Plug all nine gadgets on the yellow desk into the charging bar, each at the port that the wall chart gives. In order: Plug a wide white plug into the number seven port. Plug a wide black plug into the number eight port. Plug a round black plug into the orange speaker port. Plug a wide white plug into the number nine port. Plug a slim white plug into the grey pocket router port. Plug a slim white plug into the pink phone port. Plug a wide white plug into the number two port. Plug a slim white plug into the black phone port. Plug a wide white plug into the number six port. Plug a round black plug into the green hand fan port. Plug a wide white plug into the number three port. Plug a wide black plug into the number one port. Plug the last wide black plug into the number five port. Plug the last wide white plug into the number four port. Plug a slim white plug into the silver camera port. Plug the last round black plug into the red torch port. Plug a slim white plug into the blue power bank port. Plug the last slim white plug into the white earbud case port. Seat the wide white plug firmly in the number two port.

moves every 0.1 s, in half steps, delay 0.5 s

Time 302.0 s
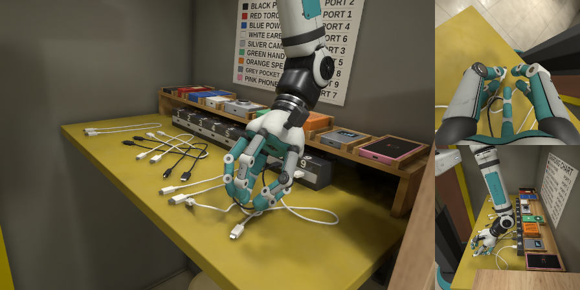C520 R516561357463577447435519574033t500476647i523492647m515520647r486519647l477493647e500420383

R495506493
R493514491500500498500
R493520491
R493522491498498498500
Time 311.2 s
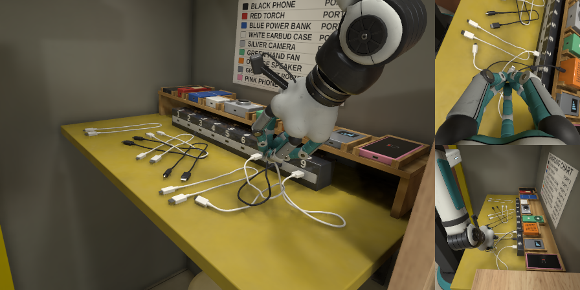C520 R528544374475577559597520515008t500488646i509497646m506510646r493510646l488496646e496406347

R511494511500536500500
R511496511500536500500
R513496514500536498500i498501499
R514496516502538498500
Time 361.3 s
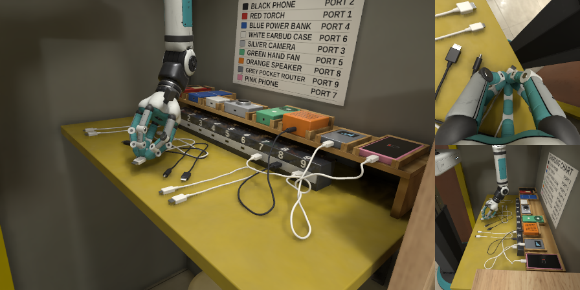C520 R461565407478577440419519555008t500487645i508497643m507509646r495510645l491495644e467416435

R498488498498464500500
R502488516498464500500
R505488525500462500500
R505488525500462500500
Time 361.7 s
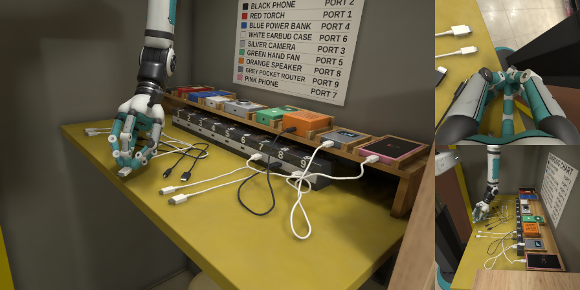C520 R458564391491577437409519536008t500487645i508497643m507509646r495510645l491495644e466414435

R503488525500464498500
R505488525500464498500
R505488525500462500500
R505488525500462500500
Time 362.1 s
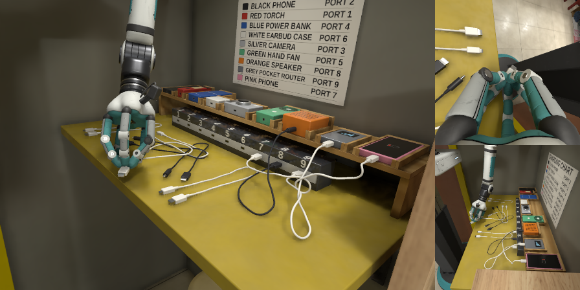C520 R458562392509577436402519509008t500487645i508497643m507509646r495510645l491495644e456412441

R505488525502462500500
R505488525502464500500
R505488525500464500500
R505488525500462500500
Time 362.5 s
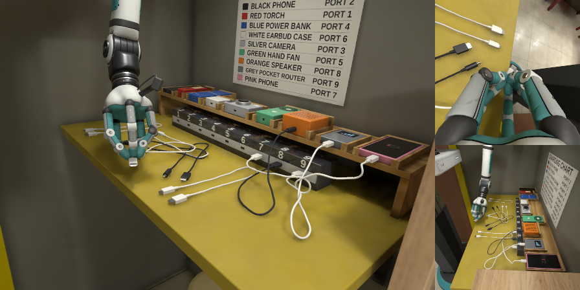C520 R460559398527576441404520481008t500487645i508497643m507509646r495510645l491495644e446410446

R505488523500462500500
R505486523500464500500
R505486525502464500500
R505488525502462500500
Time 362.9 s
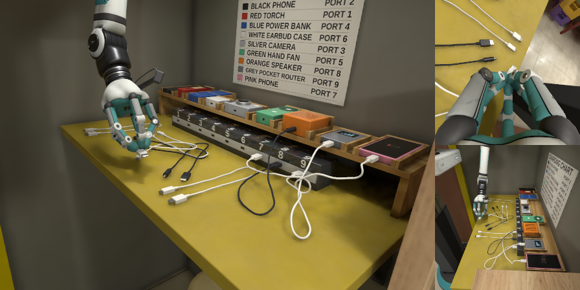C520 R461557405542577452413520455008t500487645i508497643m507509646r495510645l491495644e438408448

R505490525500462498500
R505490527500464498500
R502494534500464500500
R499498540500462500500
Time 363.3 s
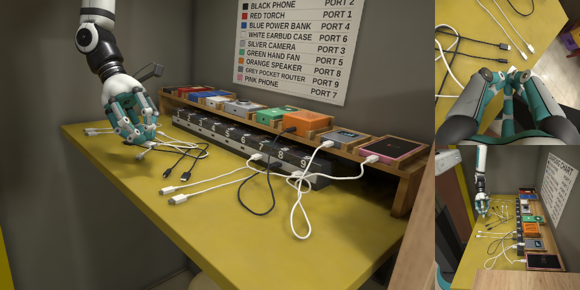C520 R463554411554577465429519432008t500487645i508497643m507509646r495510645l491495644e432405448

R495502548502462500500
R494506552502462500500
R494506552500464500500
R494506552500464500500
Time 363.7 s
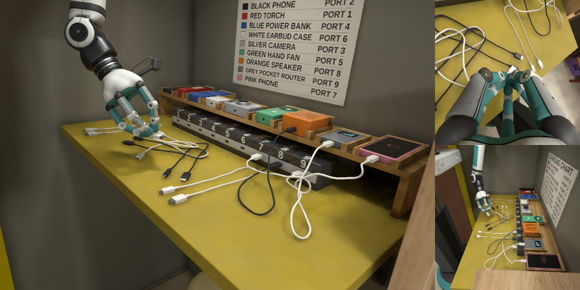C520 R464553418562577482451520415008t500487645i508497643m507509646r495510645l491495644e429405449

R494506554502462500500
R496506554502462500500
R496504554502462500500
R494504554502462500500
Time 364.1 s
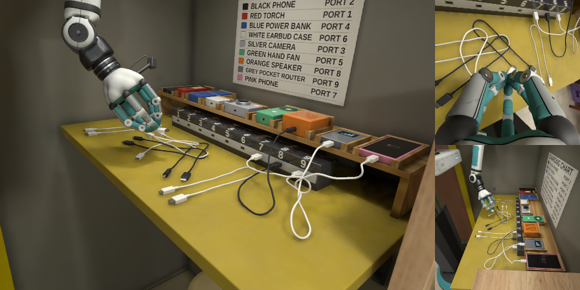C520 R464554430564577501478519404008t500487645i508497643m507509646r495510645l491495644e426406450

R496506554500464500500
R500508554500466500500
R506516553504468498500
R516522556507472495500
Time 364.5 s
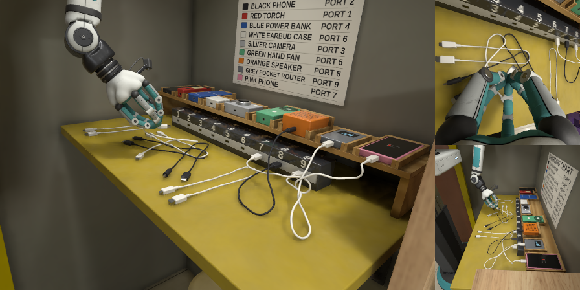C520 R462555443561577519505520402008t500487645i508497643m507509646r495510645l491495644e427407450

R524528555507478493500
R530530554507482495500
R531524548507486495500
R530516538506490497500
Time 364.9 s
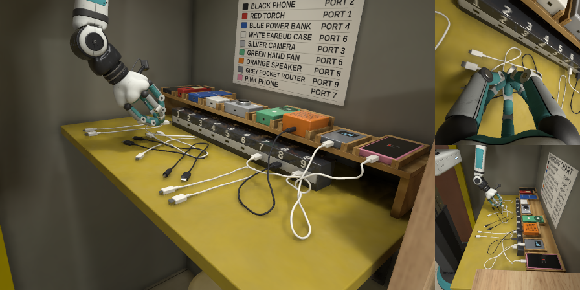C520 R462557457554576535532520407008t500487645i508497643m507509646r495510645l491495644e432410450

R523508525
R517502512
R507498505
hold
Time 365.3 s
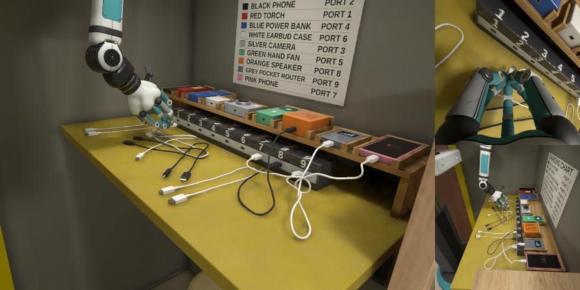C520 R467564470551572546547522414008t500487645i508497643m507509646r495510645l491495644e438418450

hold
hold
hold
hold
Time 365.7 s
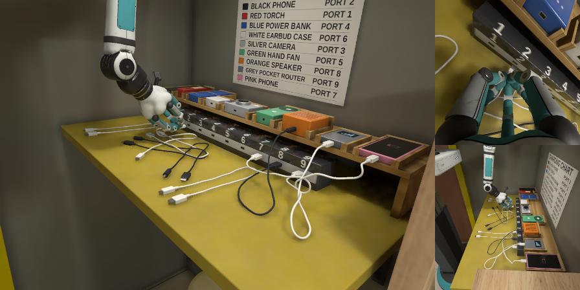C520 R472566475551571550550523416008t500487645i508497643m507509646r495510645l491495644e442420449

hold
hold
hold
hold
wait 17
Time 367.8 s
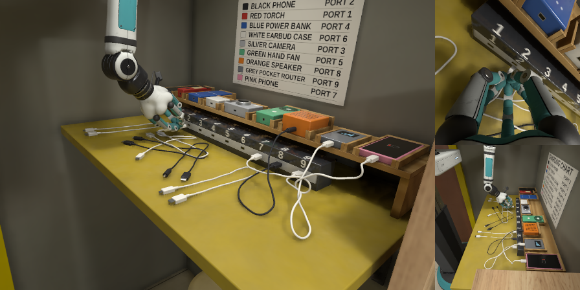C520 R472566475551571550550523416008t500487645i508497643m507509646r495510645l491495644e442420449

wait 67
R500500500
R502500500500500502500
R502500502
hold
hold
hold
R500498500
R500498498502500502500
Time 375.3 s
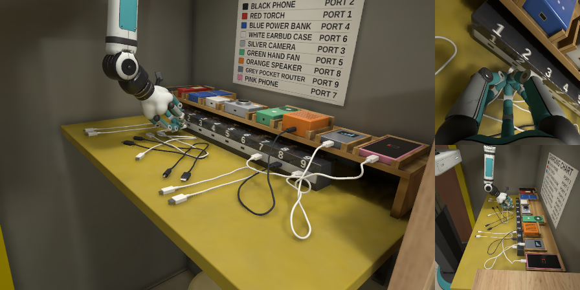C520 R472566476550571549550523416008t500487645i508497643m507509646r495510645l491495644e442420449

hold
R500498498500500500500
hold
hold
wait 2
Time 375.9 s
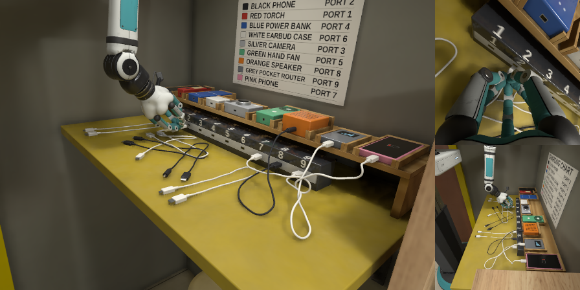C520 R472566476549571550549524416008t500487645i508497643m507509646r495510645l491495644e443420449

hold
hold
hold
hold
hold
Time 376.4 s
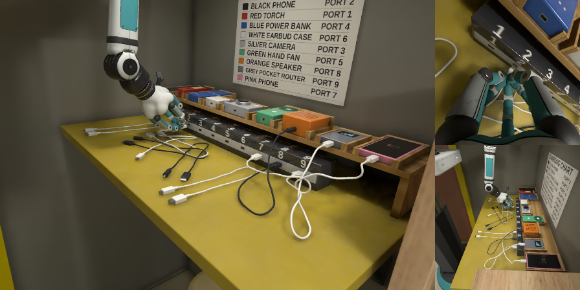C520 R472566476549571549549524416008t500487645i508497643m507509646r495510645l491495644e442420449

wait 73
R502498498502500500500
hold
R504498500
R506498503
R506498503
R506496503r503494497
R506496503
hold
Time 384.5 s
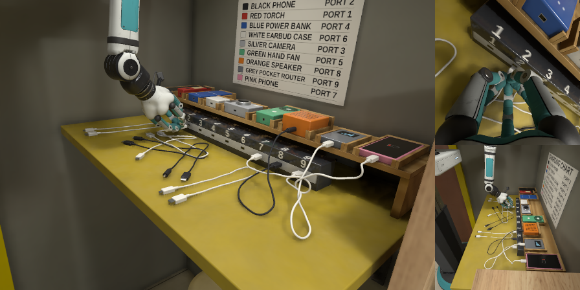C520 R473566477549571550549524417008t500487645i508497643m507509646r495510645l491495645e443420449

hold
hold
hold
hold
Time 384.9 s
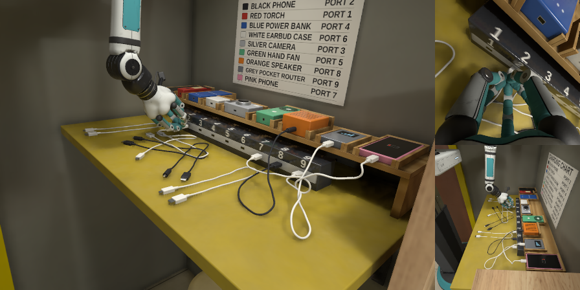C520 R473566477549571550549524417008t500487645i508497643m507509646r494510645l490495645e444420449

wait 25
R504496502
R506494503
R506492503
R508492503502500500500
R509494505
R511496509
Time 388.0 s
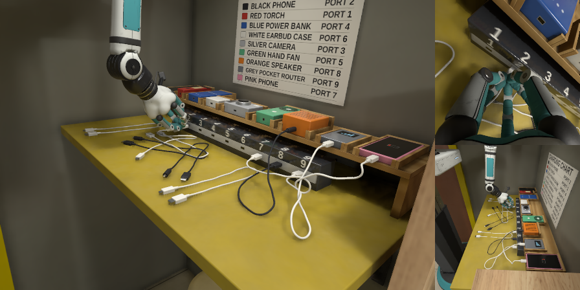C520 R473566477549572550549524416008t500487645i508497643m507509646r494510645l490495645e444419449

R513496512
R515494514t500504498i498501499m497495496r503494496l505503497
R513496512m496495496r504494496l506503497
R513496512m497496497l505503497
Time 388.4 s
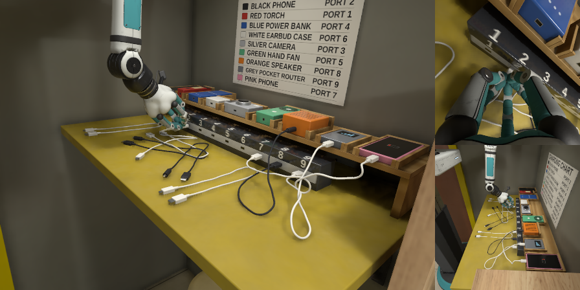C520 R474565477549572550549524416008t500487645i508497643m507509645r494510645l490495645e445418448

Ri499501500r505495497l506503497
hold
hold
hold
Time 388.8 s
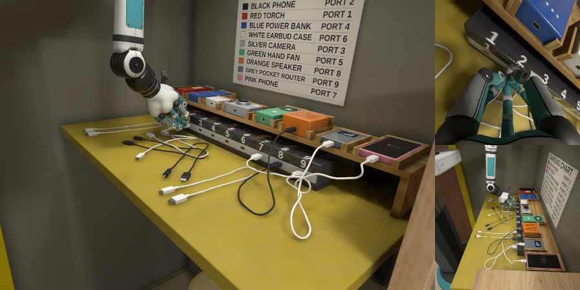C520 R475565478548572550549524416009t500487645i508497643m506509645r492510646l488495645e445418448

hold
hold
Rr506494496
hold
hold
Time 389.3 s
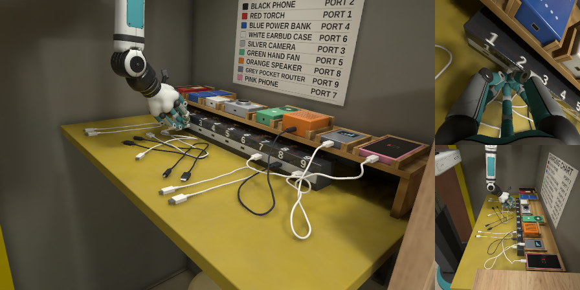C520 R475565478548572549549524416009t500487646i508497644m505509645r491510646l487495646e445418448

hold
hold
hold
hold
hold
Rt500501500i501500501m500498500r504497498l504502498
hold
Rm500498499
Rt500502499
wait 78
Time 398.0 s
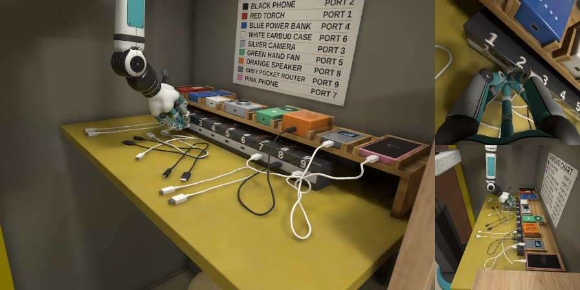C520 R475565479548572549549524416010t500487646i509497644m506510645r490510646l487495646e445418448

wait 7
R504498504
R500498500
R498498498t500501499i502500500m500499499r503498498l503502498
R498498498t500499500i504499502m502501501r501500500l499501500
R498496496t500495500i508498502m505505501r498504500l495499500
R497496494t500497501i505498502m503503501r499503501l496500501
R493494491498500500500t500495501i506498501m504505501r497505501l493498501
R489490489498500502500t500498501i503499501m502502501r498502501l497499501
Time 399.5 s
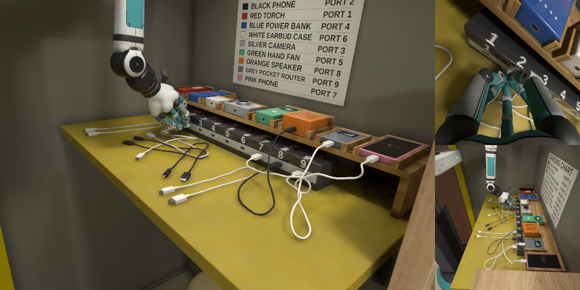C520 R475565478549572550549525417010t500487646i509497644m506510645r491511646l488495646e445418448

R484484484496502504500t500495500i505498500m503504500r497504500l495498500
R480478480494502503500t500499500i501500500m501501500r499501500l499500500
R474466477492502503500t500496500i504499500m502503500r498503500l497499500
R473460475491504505500t500496500i504499500m503504500r498503500l496499500
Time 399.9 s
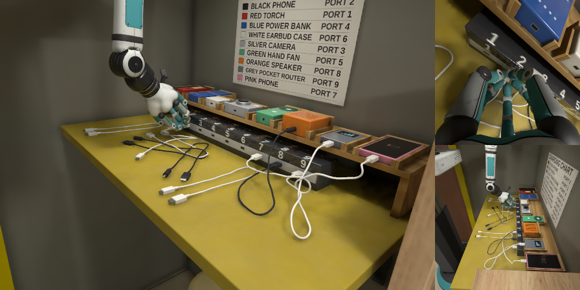C520 R474564478549572550549524416018t500483647i516495646m510514646r490514647l484495646e444417448

R482472482496508504500r498503500
R491488491498514502500
R496496496500524500500
R496496498500532500500
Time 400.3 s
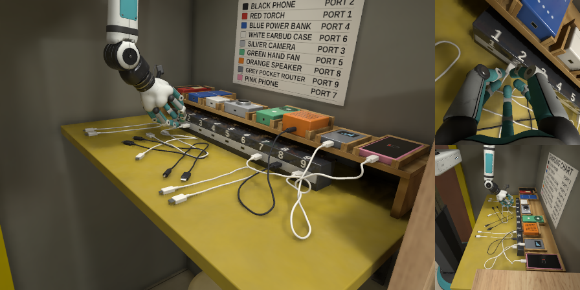C520 R470559474548575546548521415025t500479647i519494647m512516647r488517647l480494646e441411448

R493496495500534500500
R491494495500536500500
R493494495500536500500
R494494495500536500500
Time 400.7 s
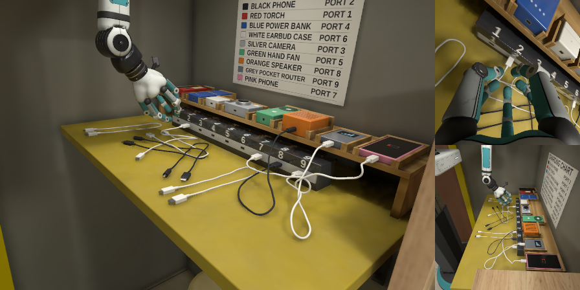C520 R467556472551577539537521410033t500476647i523493646m515520646r486519647l477493646e435406448

R494494495498538500500
R494494495498538500500
R494494495500536500500
R495496493500536500500
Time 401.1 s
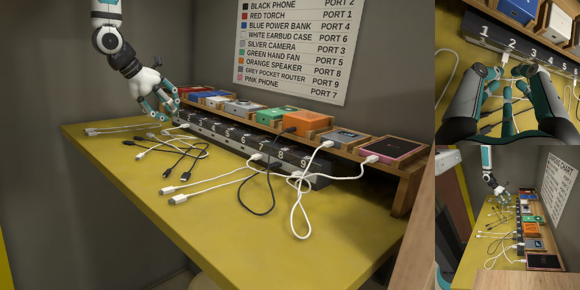C520 R466555471559577524512521403033t500476647i523493646m515520646r486519647l477492646e428405449

R495496493500538500500
R495494493500538500500
R496494496498536500500
R496494496498536500500
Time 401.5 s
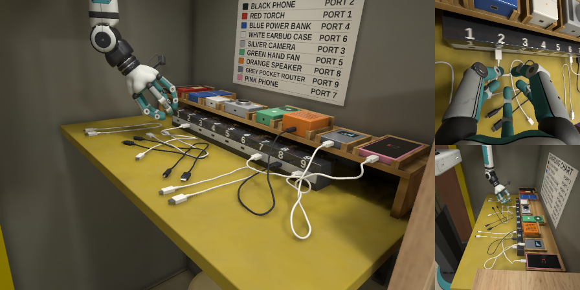C520 R465554470563577506484520403033t500476647i523493646m515520646r486519647l477492646e423405450

R497496494500538500500
R495496493500538500500
R496498496500536500500
R496498496500536500500
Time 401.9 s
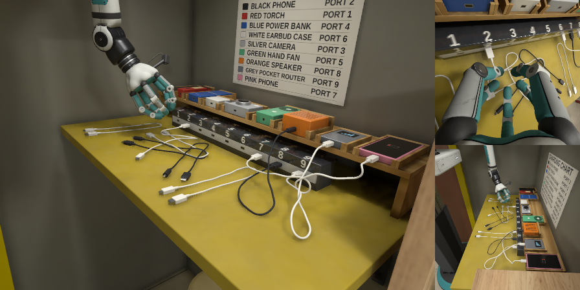C520 R464554469562577488458520412033t500476647i523493646m515520646r486519647l477492646e422406450

R497498494500536500500
R496498496500536500500
R496498496500536500500
R497498494500538502500
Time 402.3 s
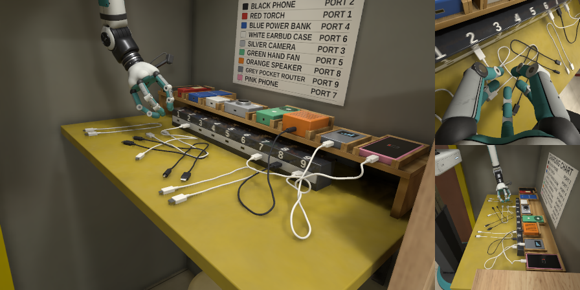C520 R462553468556577470435520427033t500476647i523493646m515520646r486519647l477492646e423409451

R497498494500538502500
R497498494500536500500
R497498494500536500500
R497498494500536500500
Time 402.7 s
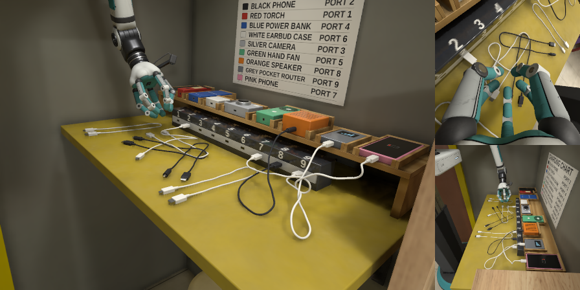C520 R461553467546577456417520448033t500476647i523493646m515520646r486519647l477492646e426412451

R499498494500536500500
R497498494500536500500
R497498494500536500500
R497498494500538500500
